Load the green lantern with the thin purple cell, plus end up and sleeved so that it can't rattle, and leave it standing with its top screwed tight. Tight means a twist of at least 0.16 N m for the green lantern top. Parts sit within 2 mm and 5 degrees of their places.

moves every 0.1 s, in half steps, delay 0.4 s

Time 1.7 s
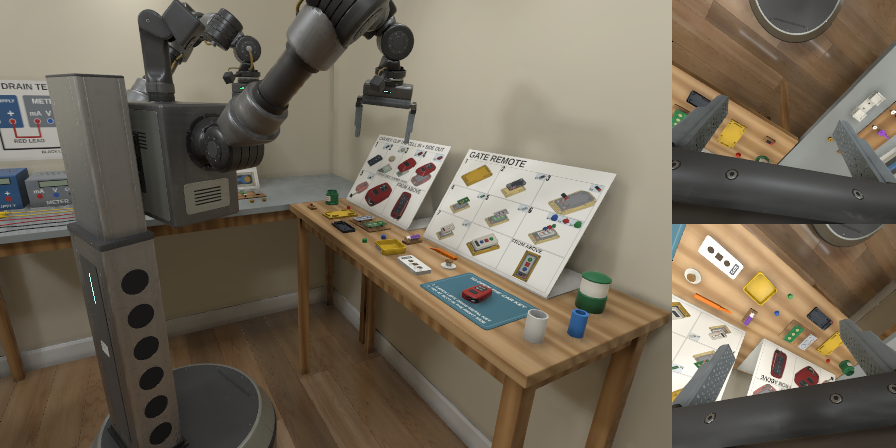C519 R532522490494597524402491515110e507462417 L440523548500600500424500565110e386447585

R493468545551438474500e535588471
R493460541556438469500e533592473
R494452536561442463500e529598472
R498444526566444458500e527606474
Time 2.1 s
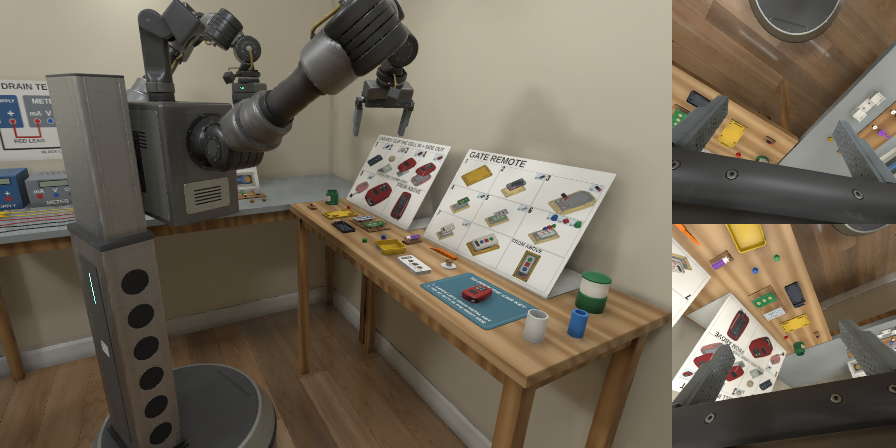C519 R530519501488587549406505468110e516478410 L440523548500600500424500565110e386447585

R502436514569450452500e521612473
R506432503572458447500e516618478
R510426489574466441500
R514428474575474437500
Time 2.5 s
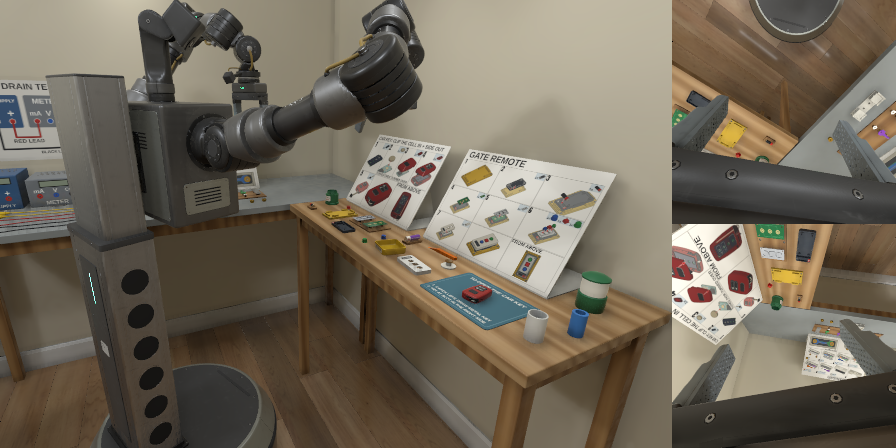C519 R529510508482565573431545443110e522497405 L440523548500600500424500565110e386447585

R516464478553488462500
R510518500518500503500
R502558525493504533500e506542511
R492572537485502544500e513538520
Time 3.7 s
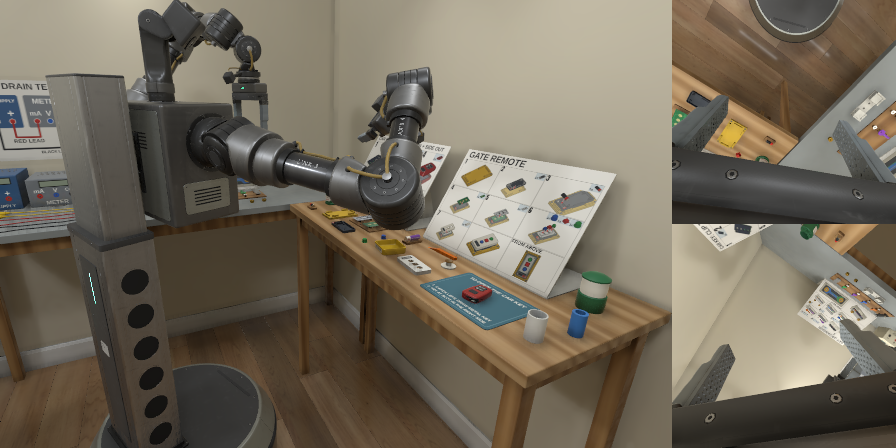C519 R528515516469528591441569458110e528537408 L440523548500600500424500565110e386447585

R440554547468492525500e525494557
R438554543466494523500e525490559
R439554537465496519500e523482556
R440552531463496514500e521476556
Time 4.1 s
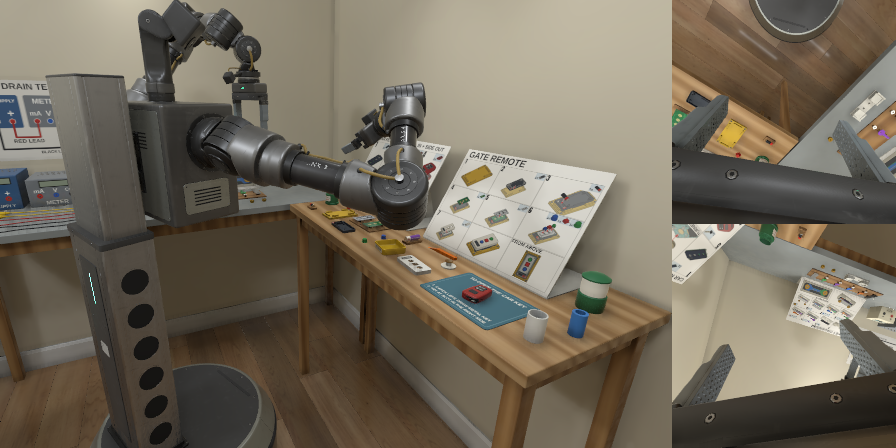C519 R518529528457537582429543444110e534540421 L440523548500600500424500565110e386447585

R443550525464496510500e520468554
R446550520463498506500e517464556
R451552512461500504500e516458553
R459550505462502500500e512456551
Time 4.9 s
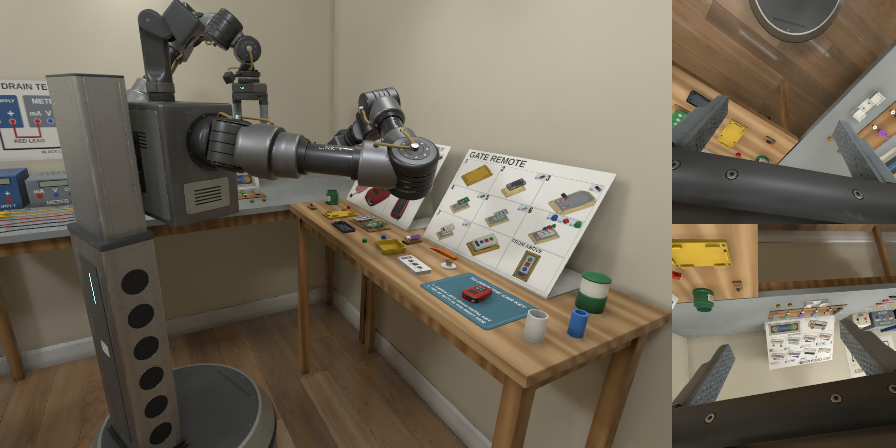C519 R496550539446564555427498431110e542529443 L440523548500600500424500565110e386447585

R498540477466512486500e499442532
R506536475468514487500e495442528
R515534472468516485500e494438523
R519530469470516483500e492442521
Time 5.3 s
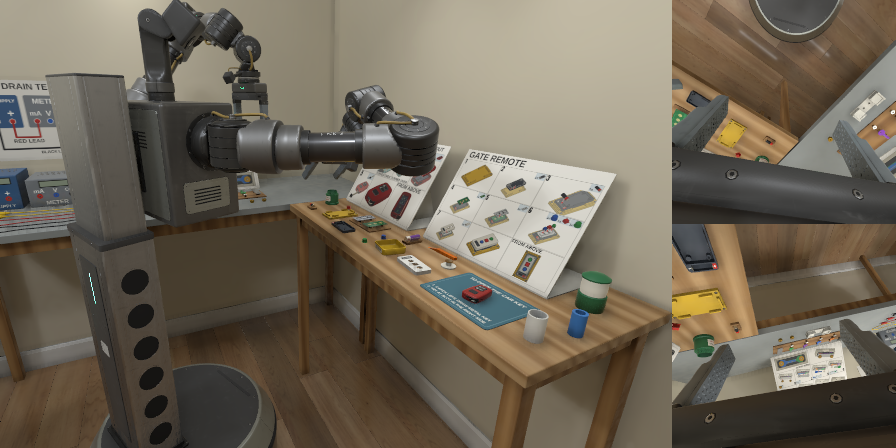C519 R492559537453578540423485438110e543519451 L440523548500600500424500565110e386447585

R524526467472518483500e489442516
R526520468476520484500e488444510
R530516466479520482500e487444508
R532514465479518482500e487448508
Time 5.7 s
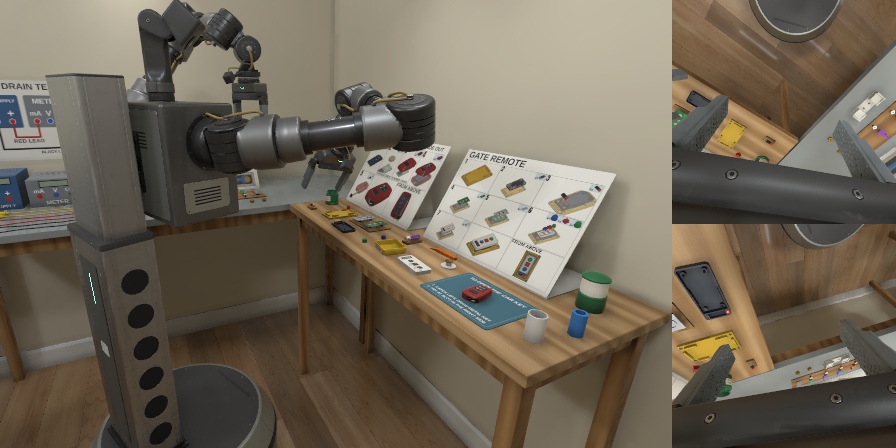C519 R494566531465590527415482451110e542507455 L440523548500600500424500565110e386447585

R532510465481518483500e485452506
R534506465482518485500e483454503
R532504467484518485500e486458500
R531502469486518486500e488464500
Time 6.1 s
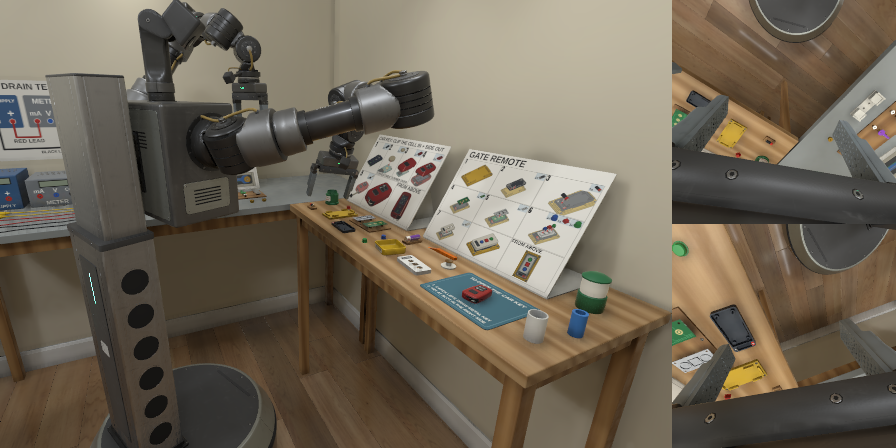C519 R500569524478596516408485465110e540497457 L440523548500600500424500565110e386447585

R527500470488516486500e488468500
R525498474490514488500e488470498
R522498475491512490500e488474498
R519498481493510491500e490478498
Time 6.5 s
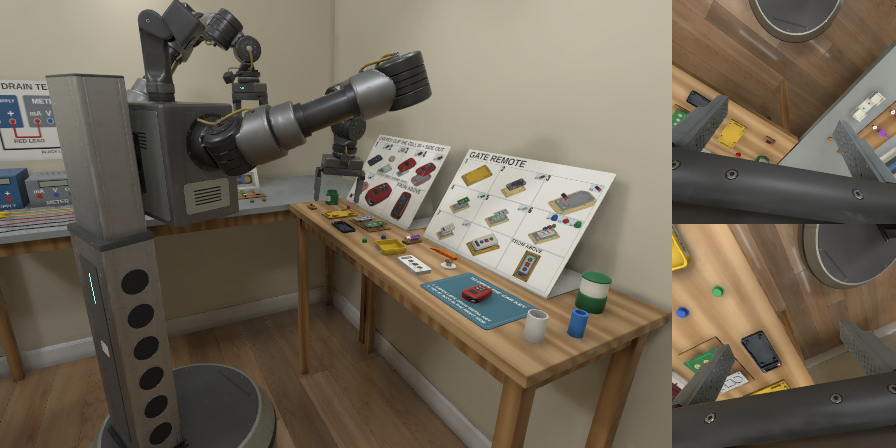C519 R507571518490599507403491478110e537488457 L440523548500600500424500565110e386447585

R515498484495508493500e490482498
R510498487495506495500e494486499
R508498491497504495500e496490499
Re498494500
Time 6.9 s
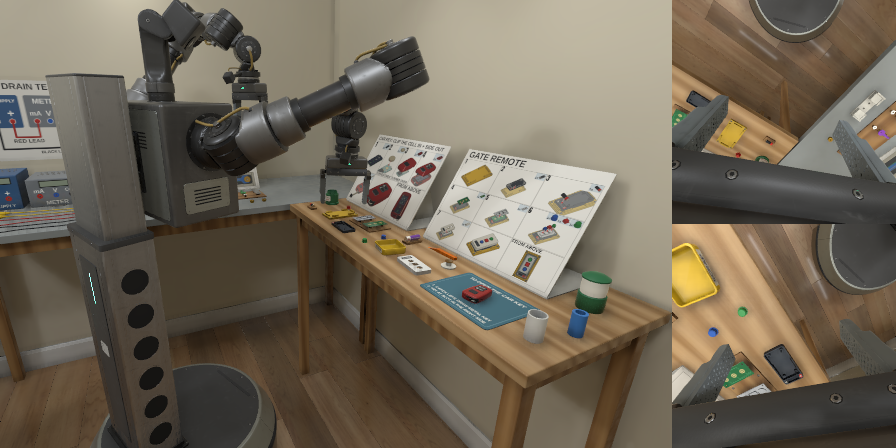C519 R511570513497600502401497487110e534483457 L440523548500600500424500565110e386447585

R502500498
hold
hold
hold
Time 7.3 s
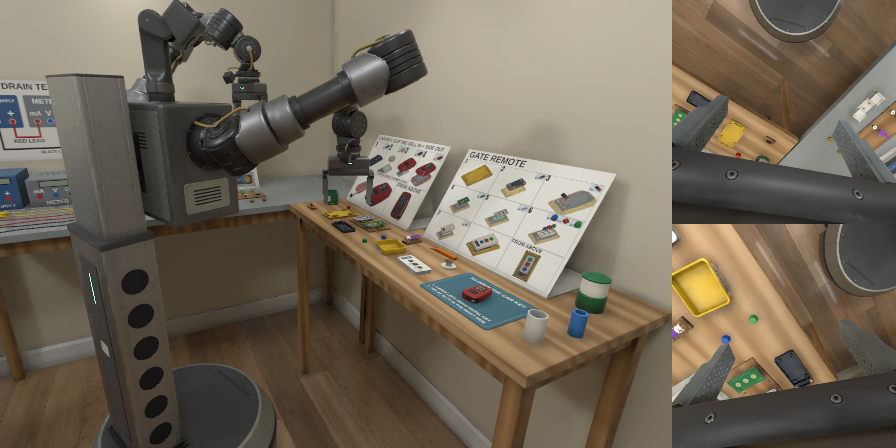C519 R513570511500600500400500490110e534482456 L440523548500600500424500565110e386447585

B500500498
B500500492
B500500484
B500500475
R501500496 B500500468
B500500461
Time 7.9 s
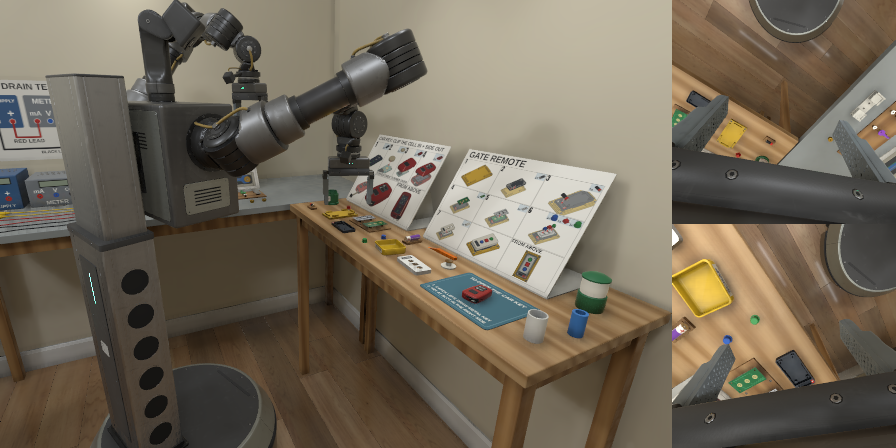C519 R513570511500600500400500491110e533481456 L440523548500600500424500565110e386447585

R500500498500502500500 B500500455
B500500448
L500500498 B500500442
R498498498 B500500435
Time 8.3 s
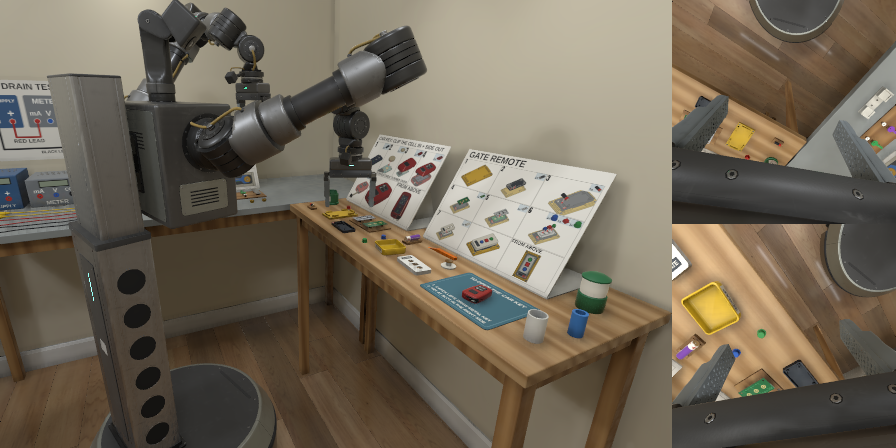C519 R514570501500600500400500498110e530481442 L444523544500600500429500571110e395447585

B500500431
B500500426
B500500423
R500500500 B500500420
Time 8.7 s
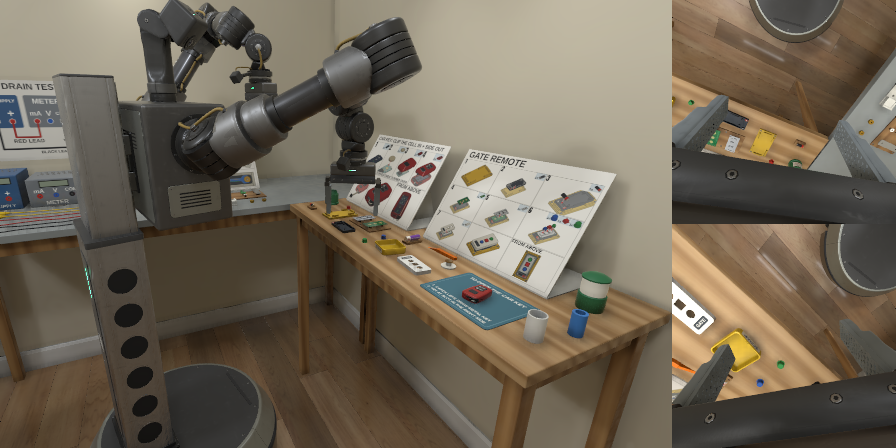C519 R515570484500600500401500513110e523481426 L451523536500600500439500580110e407447583

B500500416
B500500414
B500500413
R498500500 B500500413
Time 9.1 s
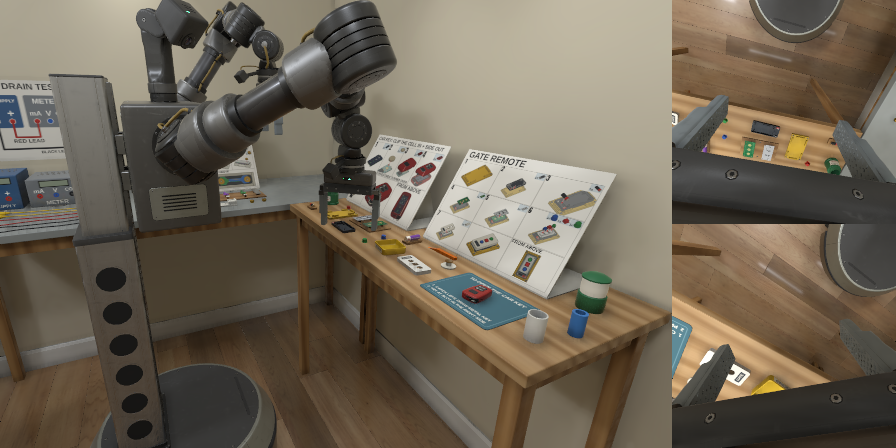C519 R511570457500600500406500533110e507481399 L460523521500600500457500590110e426447577

B500500413
B500500414
B500500415
B500500417
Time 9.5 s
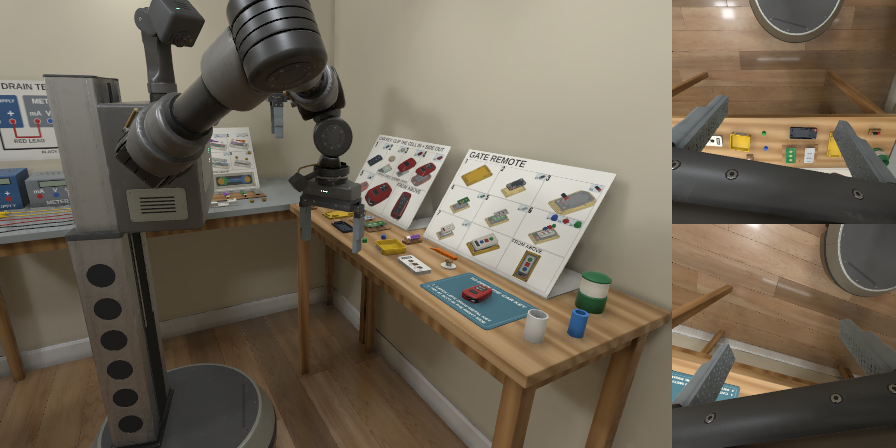C519 R500570427500600500417500555110e481481372 L466523503500600500481500598110e447447565

B500500420
B500500425
B500500427
B500500433
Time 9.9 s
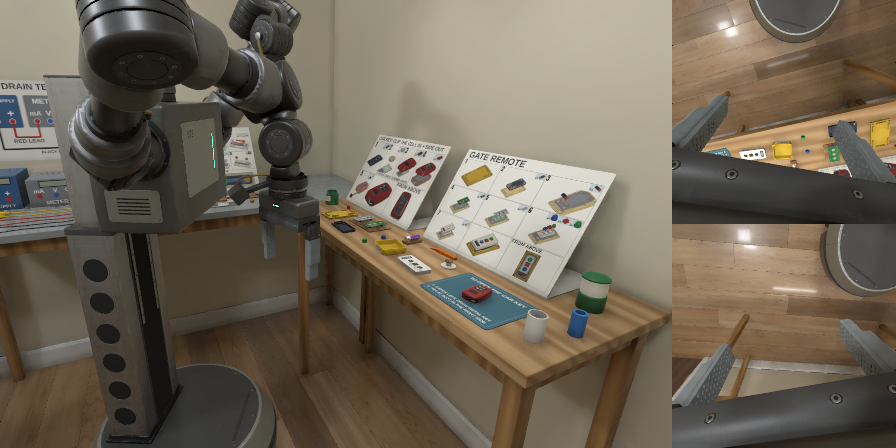C519 R481570402500600500433500574110e450481353 L467523483500600500506500600110e464447548

B500500438
B500500445
B500500451
R502498502 B500500457
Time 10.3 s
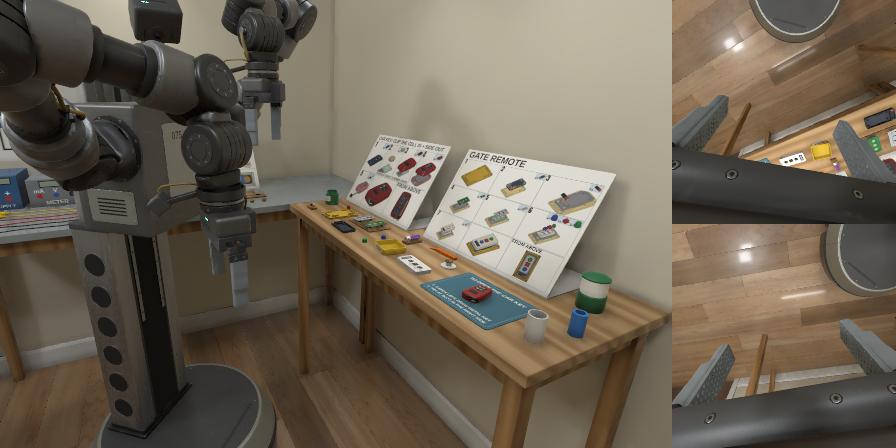C519 R457570381500600500454500589110e411481341 L463523463500600500531500595110e478447525

B500500465
B500500472
R502500500 L502500502 B500500479
B500500487
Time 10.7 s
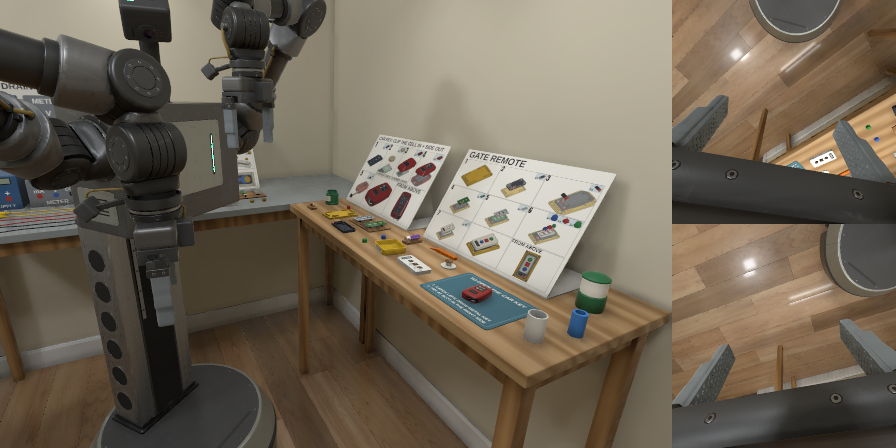C519 R441570373500600500467500594110e393481339 L459523453500600500544500590110e481447514

R504500503
B506500499
B517500500
L504500499 B529500500
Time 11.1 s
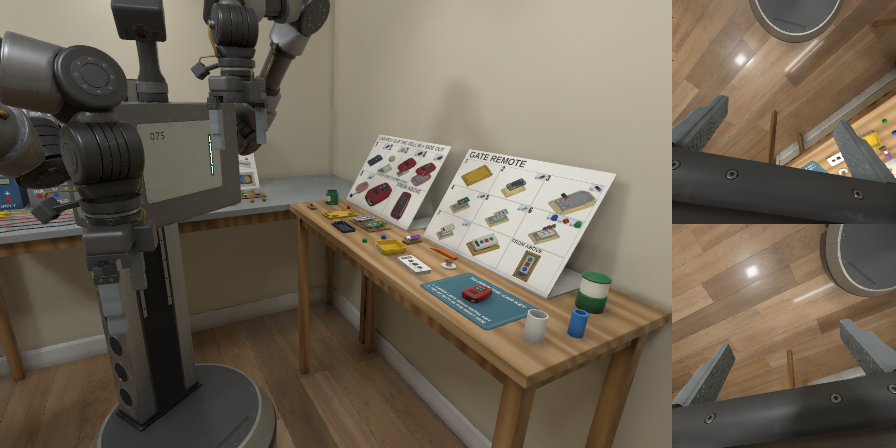C519 R431570368500600500475500597110e380481339 L455523447500600500552500586110e483447506

B541500501
R505504495 B550500501
B557500501
B563500500
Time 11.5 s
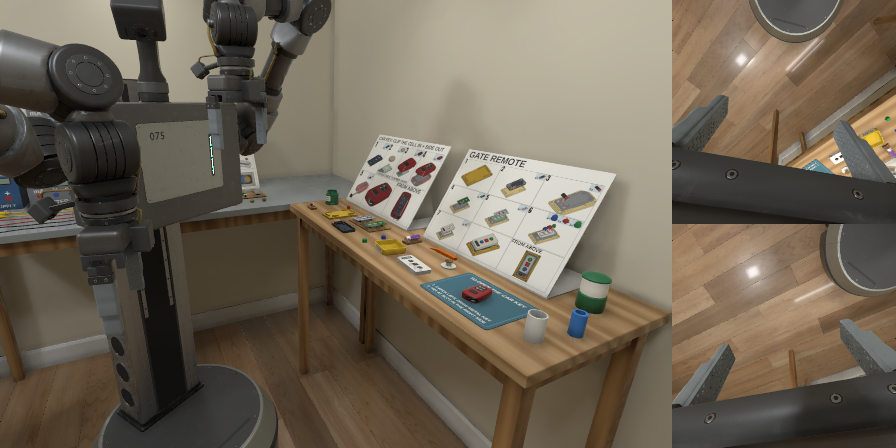C519 R431569367500600499476501597110e382481338 L457522446500600500552500585110e486447503

B566500500
B567500500
B566500500
B562500500
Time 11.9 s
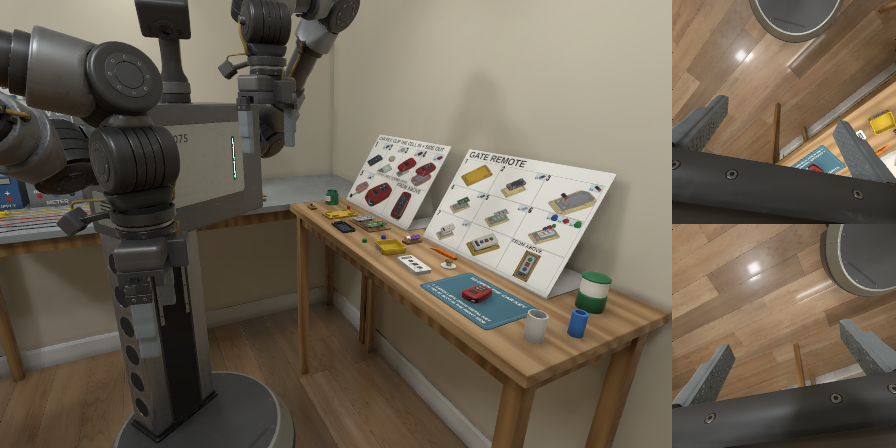C519 R449570356500600500476500597110e399481328 L475523434500600500552500585110e503447493

B555500500
B547500500
B537500500
B525500500
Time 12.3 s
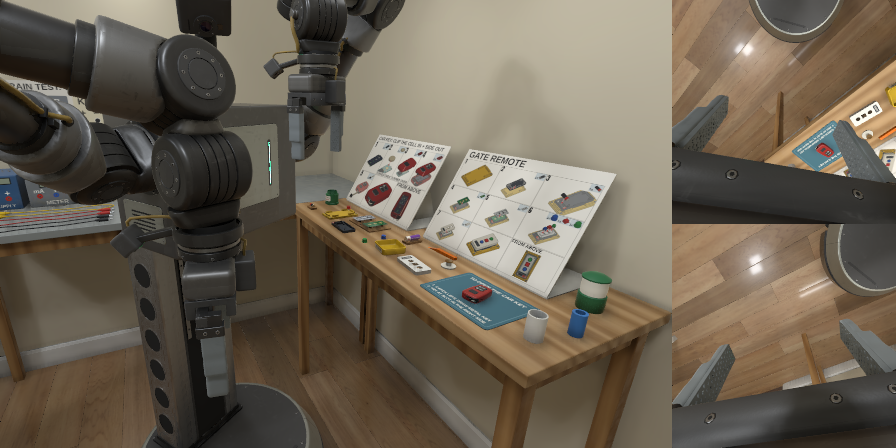C519 R473570342500600500476500597110e422481313 L499523420500600500552500585110e527447479

B512500501
B504500504
B500500510
B499500520
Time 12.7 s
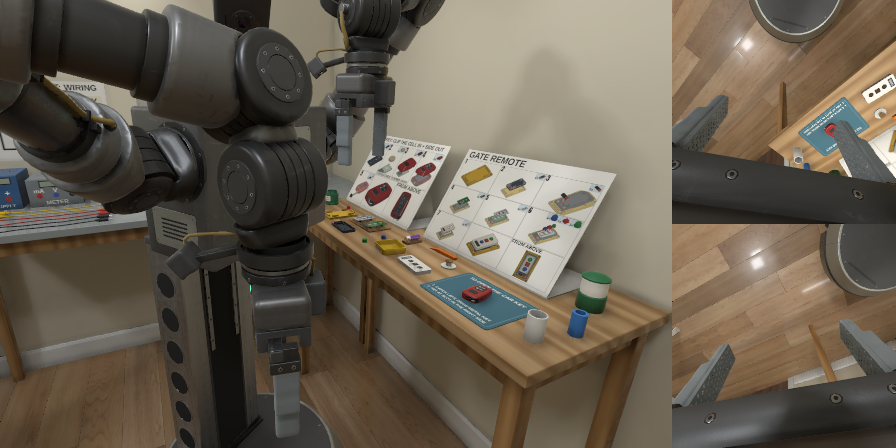C519 R491570331500600500476500597110e440481302 L516523409500600500552500585110e544447468

R504500501500498500500 B499500531
B500500541
L502500502 B500500550
R502500502 L501500504 B500500558
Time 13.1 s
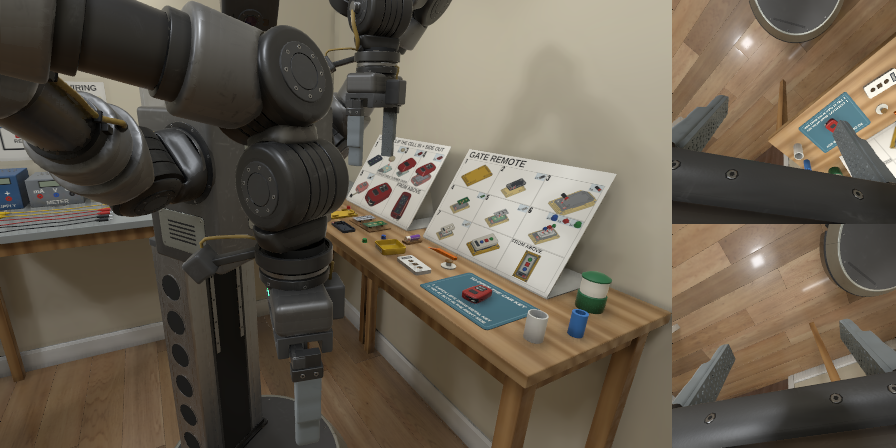C519 R494570330500600500475500597110e444481301 L518522408500600500551500586110e546447468

B500500564
B500500570
B500500576
R502498502 B500500580
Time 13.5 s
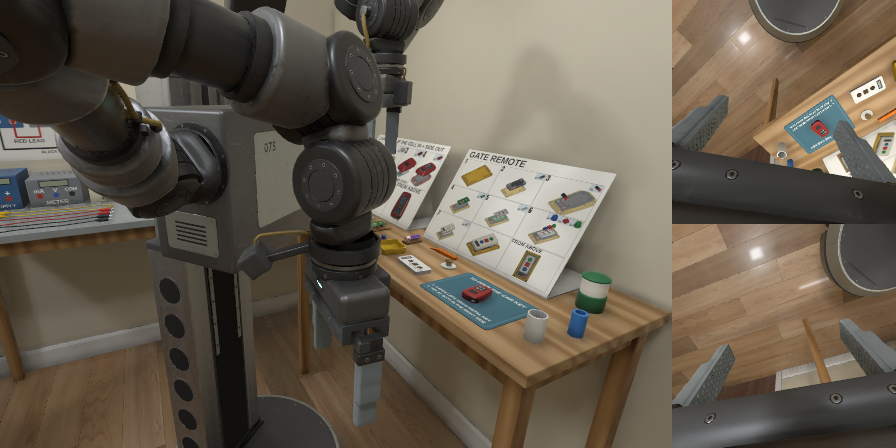C519 R508570335500600500463500593110e461481301 L523523416500600500541500591110e544447478

B500500583
B500500583
B500500583
B500500582
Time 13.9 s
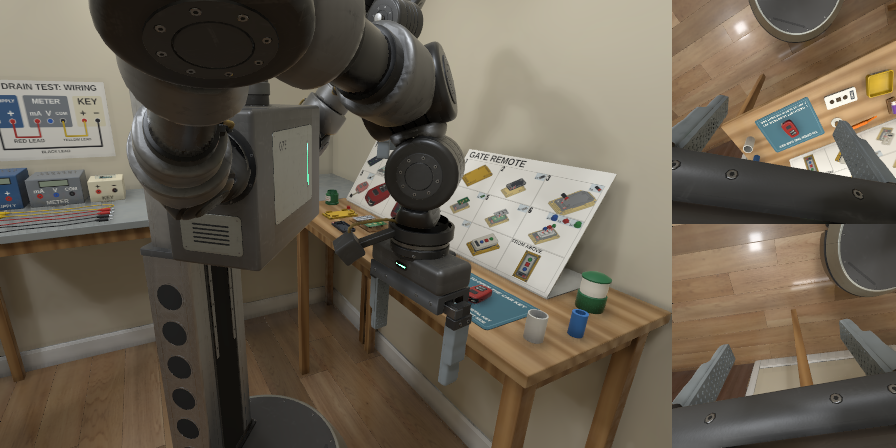C519 R529570349500600500445500584110e490481306 L528523431500600500522500597110e536447496

B500500580
B500500576
B500500573
B500500567
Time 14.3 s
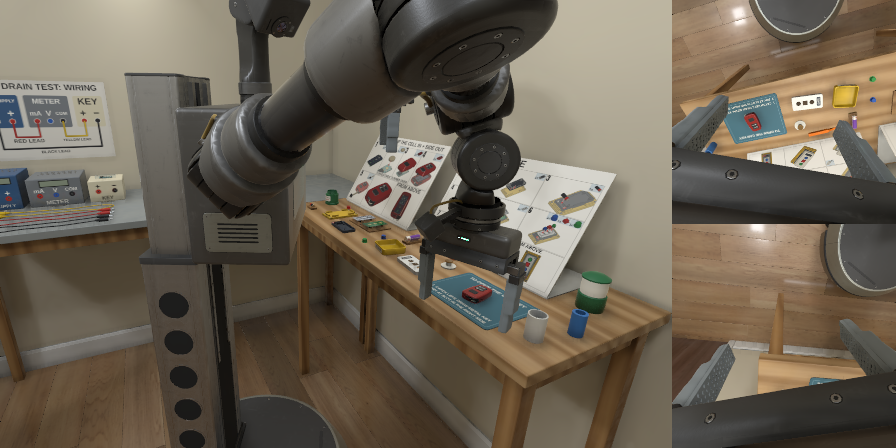C519 R551570372500600500427500568110e524481320 L530523451500600500498500600110e522447516

R498500498 B500500560
B500500553
B500500543
B500500535
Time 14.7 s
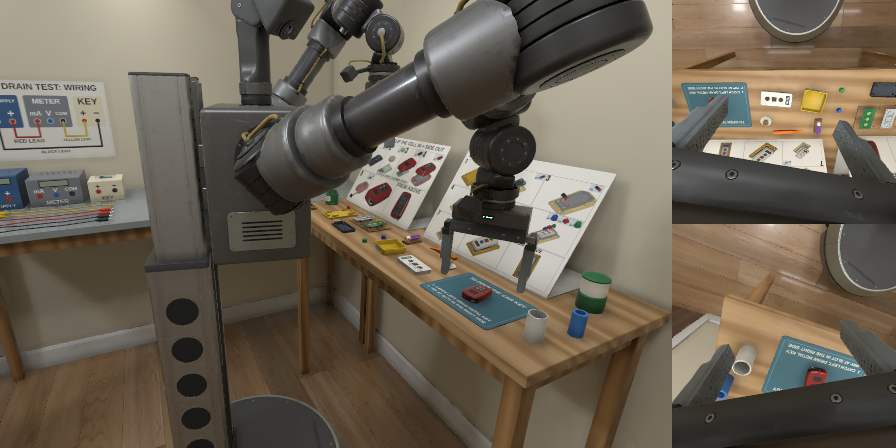C519 R568570399500600500412500548110e556481345 L527523471500600500473500596110e502447532

B500500525
L500500498 B500500515
R499500496
hold
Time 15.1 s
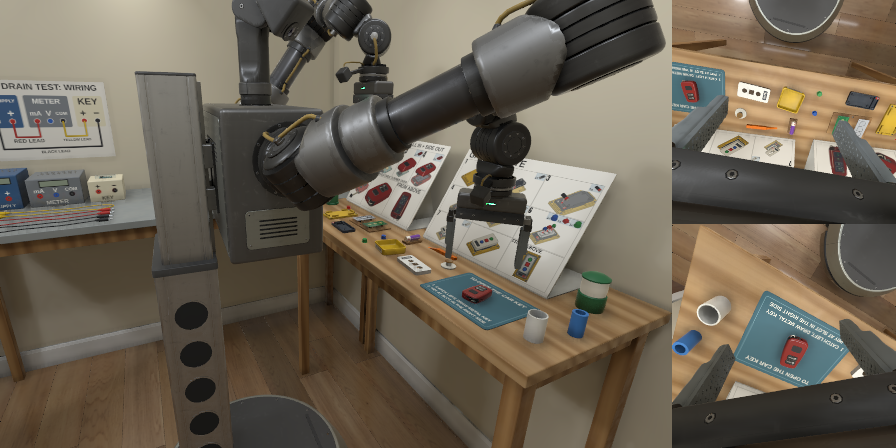C519 R573570415500600500407500536110e567481357 L524523481500600500461500592110e492447538

hold
hold
hold
L496508522498492498460
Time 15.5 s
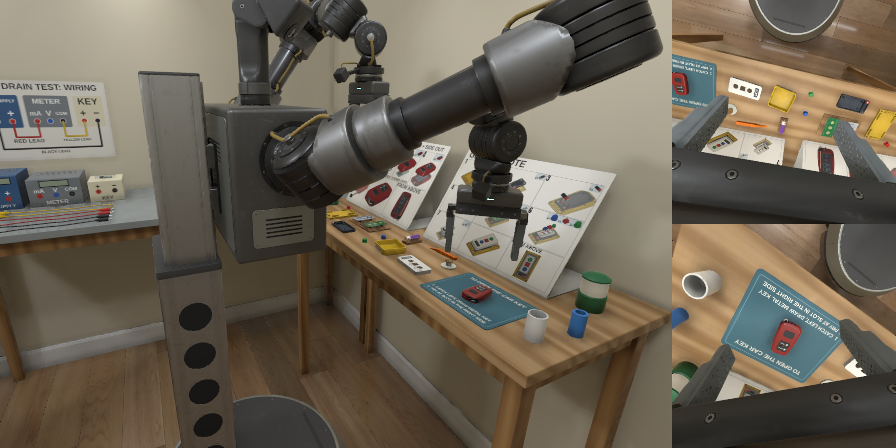C519 R575570421500600500405500531110e572481363 L522523484500600500456500590110e488447539

L491518545496482497500
L486528575493470495500
L483534594491464492500
L481538604489460492500
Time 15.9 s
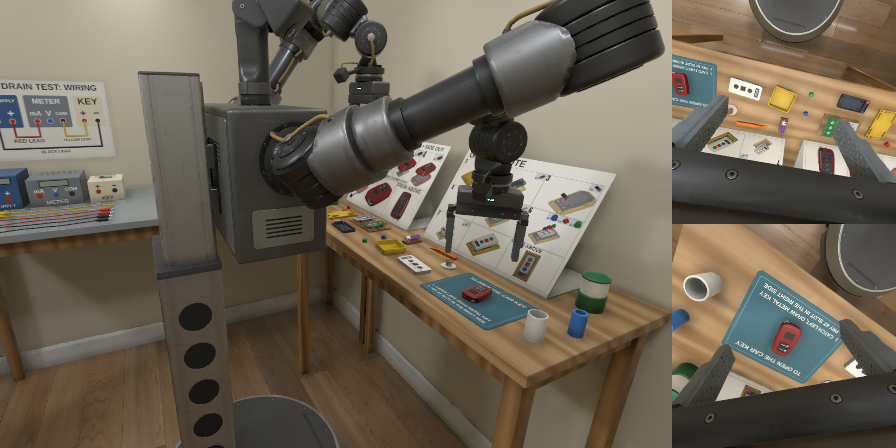C519 R575570420500600500405500531110e572481362 L522523484500600500456500590110e488447541

L479540606489458492500
L479540604489458494500
L479540604489458494500e433552602
L481540606488458496500e423556597
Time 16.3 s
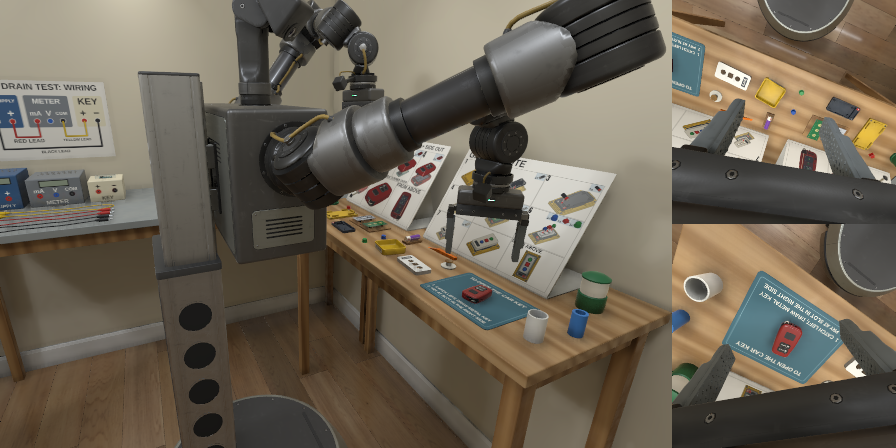C519 R575570420500600500405500531110e571482362 L520528496504600496441505581071e485452555

L481540606487458496500e418562590
L481540604487460496500
L479540604487460496500
L479540604487460496500
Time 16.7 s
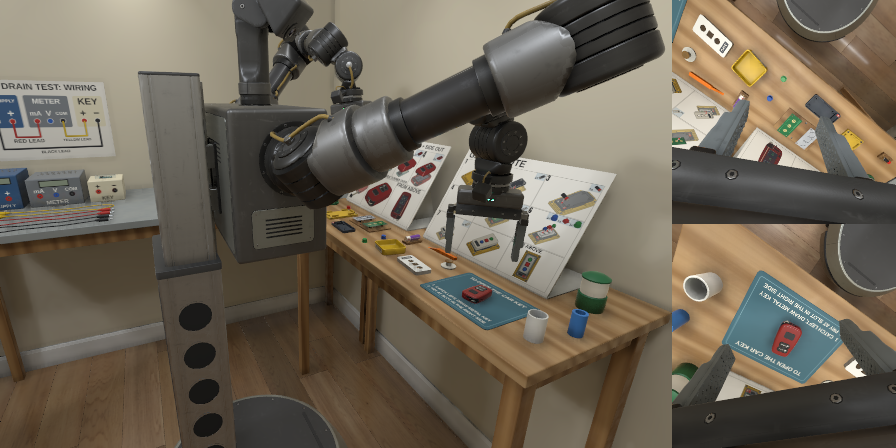C519 R575570420500600500405500531110e571482362 L516536517510599490422514560070e475462577

L479540606486460498500
L481538604484460499500e408572544
L481538604484460499500e404562531
L481538604484460499500e407560523
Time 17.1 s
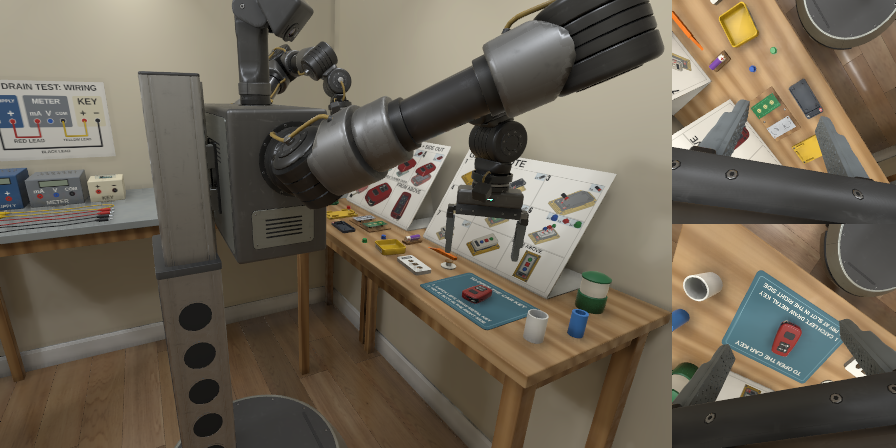C519 R575570420500600500405500531110e571482362 L512545540518597483407522531070e453480598

L479540606484460499500e416568519
L481538606482460499500e427568512
L481540604482462501500
L481540604480462501500
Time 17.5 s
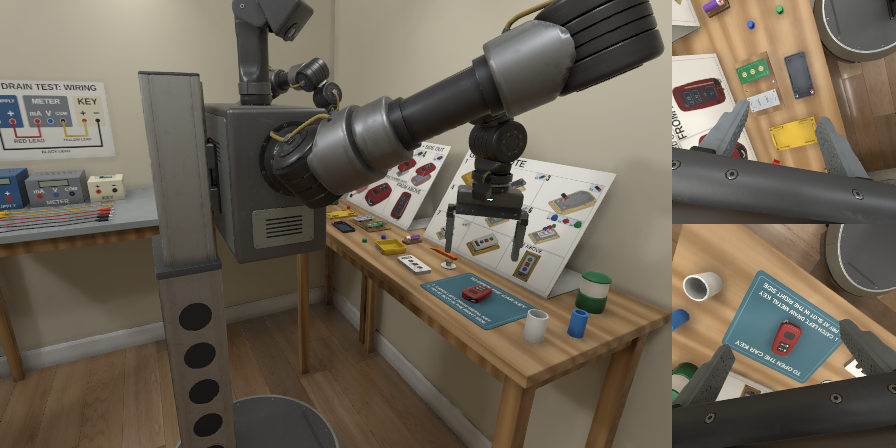C519 R574570420500600500405500531110e571481362 L509551558523595478403524506070e439491604

L483538607479462503500
L481538606479462503500
L483538607479462503500
L483538605479462503500
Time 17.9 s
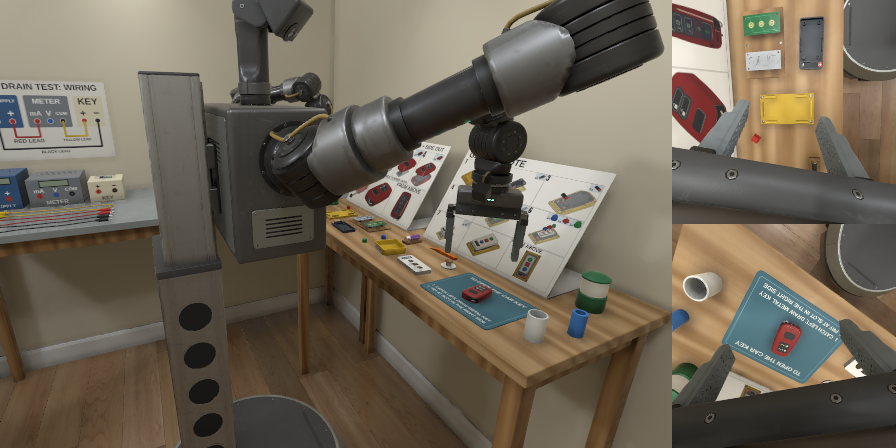C519 R574570420500600500405500531110e571482362 L504559579529592473405523477070e424504607

L483536605479464505500
L484534599479466505500
L487530589481470503500
L492528572485474504500e526494504
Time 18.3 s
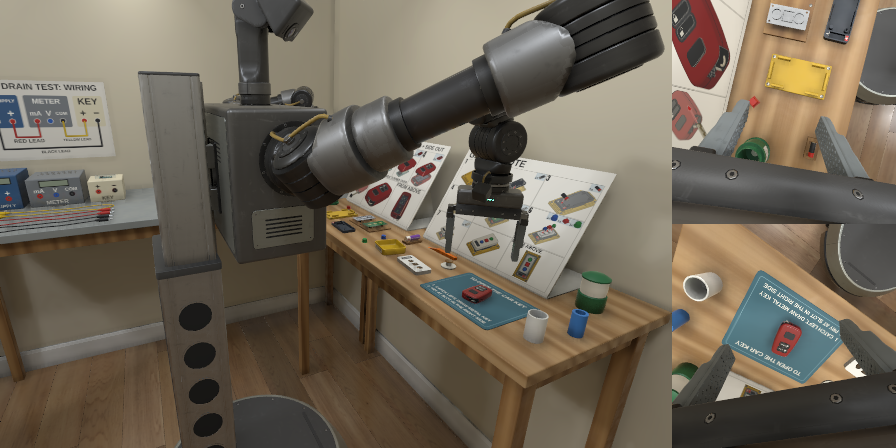C519 R574570420500600500405500531110e571482362 L500568602536587467416515448070e416514607

L496524548489482502500e520494503
L504520523
L508518503
L507512497
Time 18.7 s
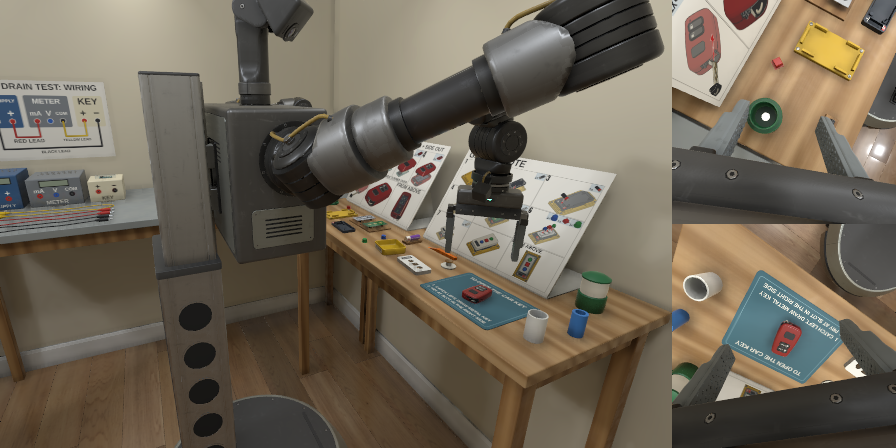C519 R574570420500600500405500531110e571481362 L496575621541583463430503429070e420515608

L504504499500498500500
L502500500
hold
hold
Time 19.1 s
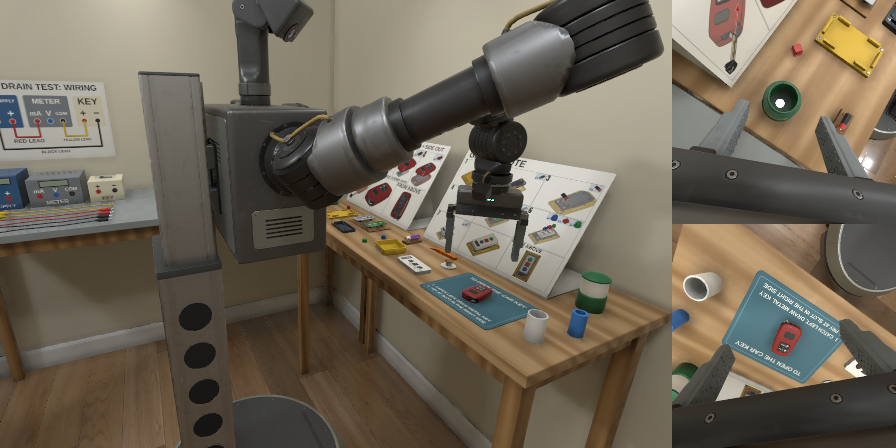C519 R574570420500600500405500531110e571482362 L497579625542582462434500425070e422515608

L505514495
L512530490
L516540486
L516540486
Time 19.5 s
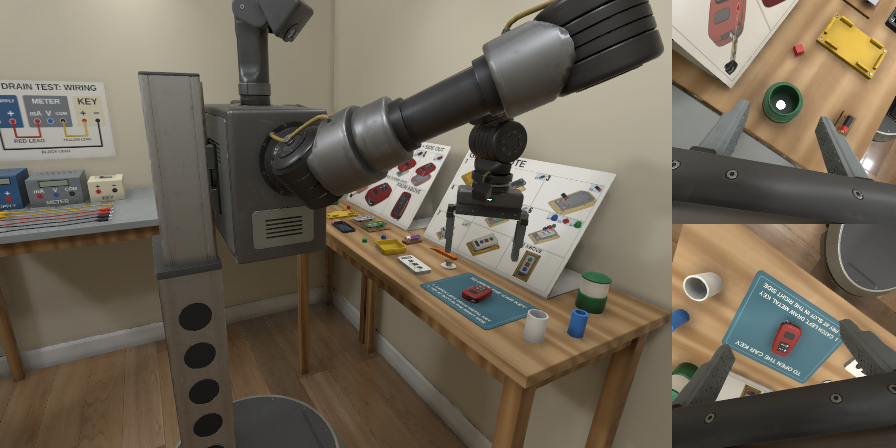C519 R574570420500600500405500531110e571482362 L497580625543582463435500424070e421515608

L514538488
L514538486
L514536486
L512532490
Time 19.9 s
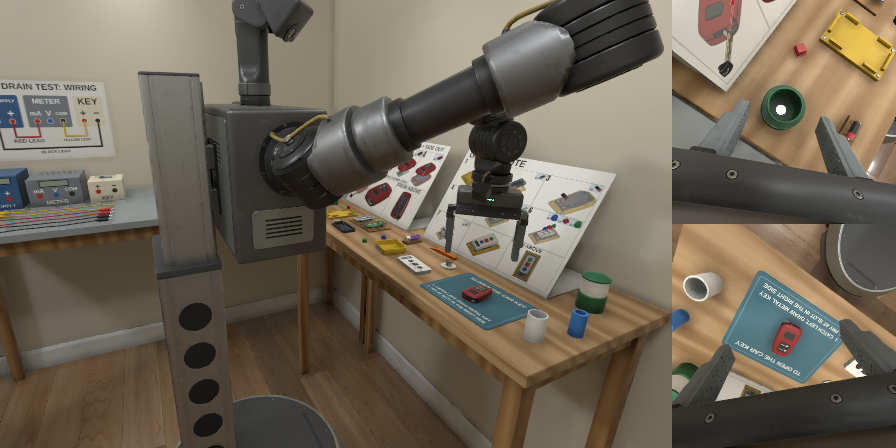C519 R574570420500600500405500531110e571482362 L500587623542583463434500424070e422517609

L507520495
hold
hold
L500498500500500500474
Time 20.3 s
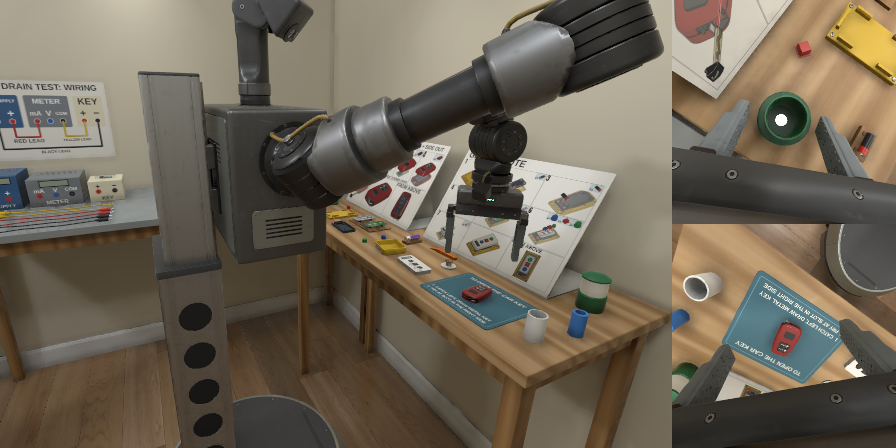C519 R574570420500600500405500531110e571482362 L502593621542582463434500425070e423519609

hold
hold
hold
hold
hold
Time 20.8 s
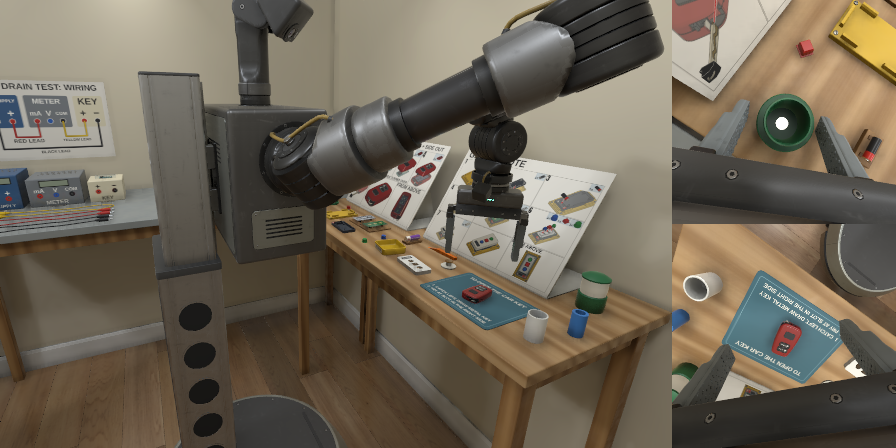C519 R574570420500600500405500531110e571482362 L503595620543582463435500424070e424520609

hold
L498500500500500500490
hold
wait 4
R515508482500500500460 L493478505
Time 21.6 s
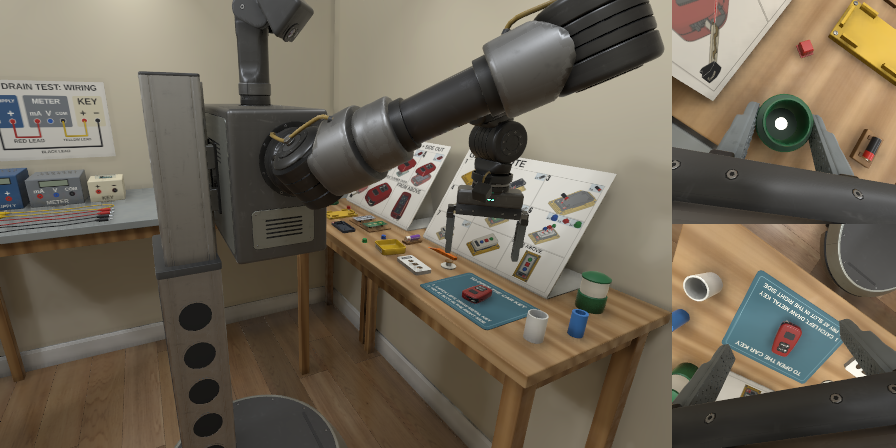C519 R574570420500600500405500531110e571482362 L503595620542582463434500424051e424520609

R533518461500500500460 L489458504
R551528437500500500460 L504452474500502500500
R563534423500502500460 L525460435
R566536420500502500466e485542443 L543474408502504500500
R563536423e486536451 L551486399
R548528443 L551494397498504498500
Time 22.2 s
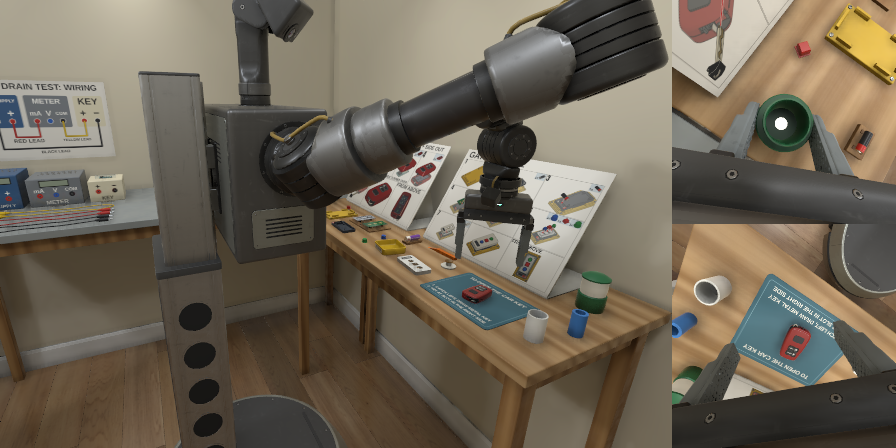C519 R578572416500600500405500531091e571484359 L501590621543582463435500424051e423519609

R533526461 L551496397
R518524479 L552496395498504500500e536488506
R508524491 L554496395e548484506
R502516498 L554494393500504500500e560484504
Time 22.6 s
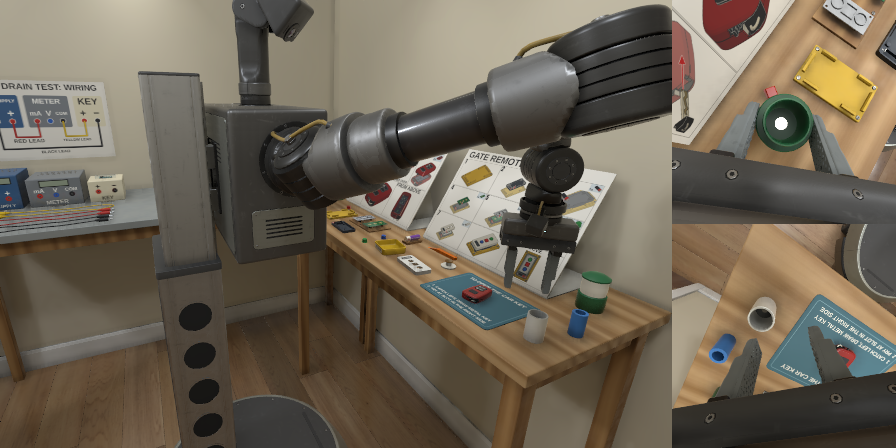C519 R591579401499600500405499532050e569492348 L510586603541583463433500426051e422518609

L554496395e566486503
L554496395e575486500
L554496395498502498500e580484497
L552494395498504498500
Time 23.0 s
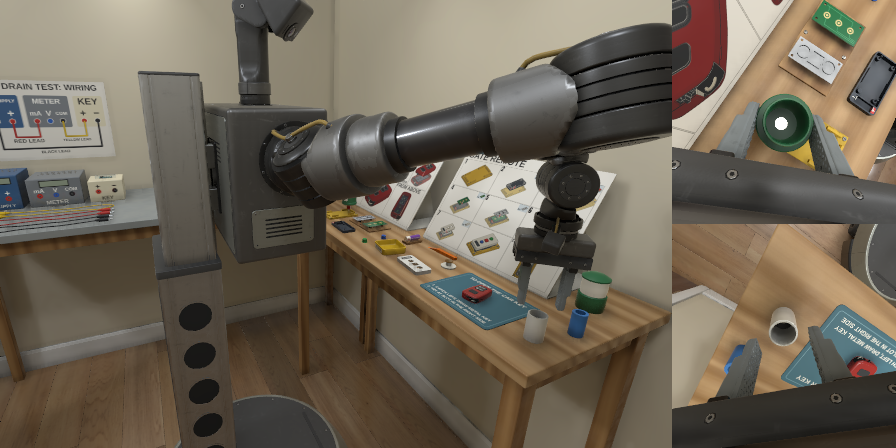C519 R594584397500600500405500532050e568497345 L521585580540583461431500427051e432515610

L552494395500504500500
L552494395500504500500
R500500500 L554496395
L554496395e606488469
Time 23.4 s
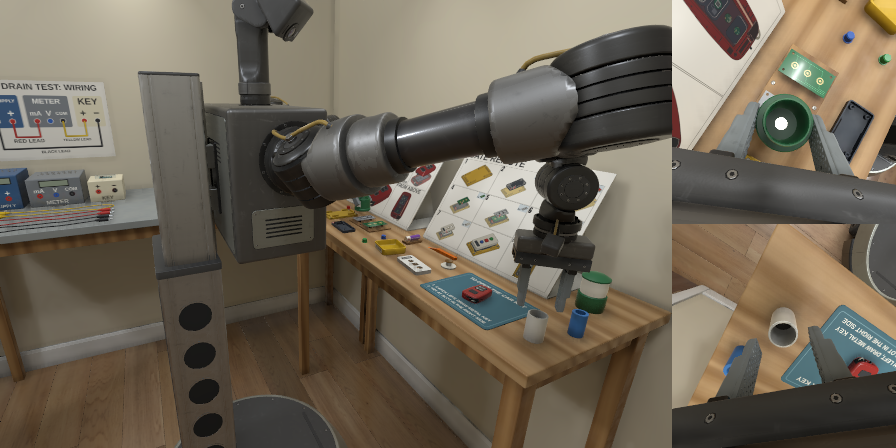C519 R594584397500600500405500532050e568497345 L530584562540583461430500428051e443513610

L553494397500502500500e608486461
L552494395500504500500e609486451
L551494397e604484444
L552494395498504498500e601488438
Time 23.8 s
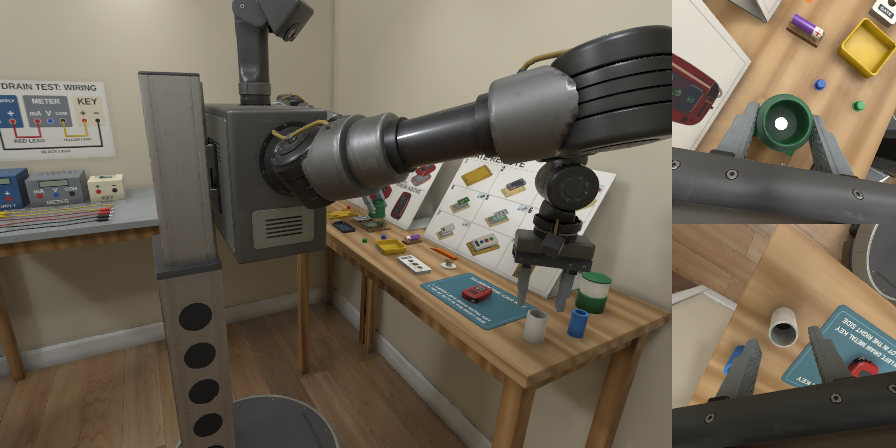C519 R594584397500600500405500532050e568497345 L541584541539583460429500430051e463510606

L552494395e596488433
L551496397
L551494399500502500500
L548494403500504500500
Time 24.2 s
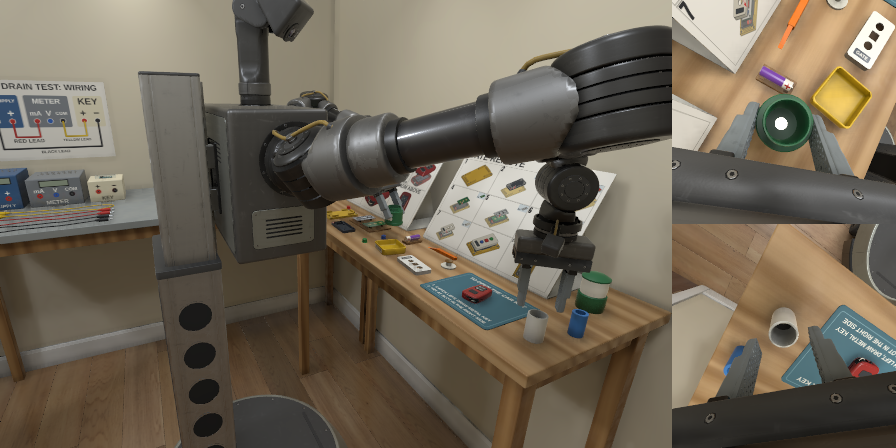C519 R594584397500600500405500532050e568497345 L551583521538583459427500431051e484508597

L543496412
L533500433
L524504453
L512514476
